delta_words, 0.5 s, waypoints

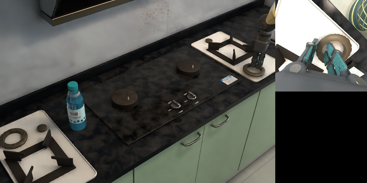R 620 1013 1513, 0 100 0, -52 0 -85, 30. Base. Camera 1040, 0 62 78, 100 0 0

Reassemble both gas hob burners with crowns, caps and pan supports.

R left 70 up 67 away 11 tipaway 0 close 13
